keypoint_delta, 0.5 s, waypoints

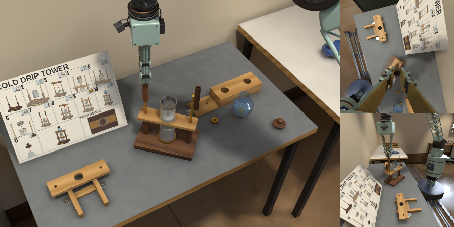R -54 954 1042, 0 100 0, -14 1 99, 19. Base. Camera 1275, 2 74 67, 100 -3 0

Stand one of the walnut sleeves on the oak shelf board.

R501558501496501519501500481 B500500500
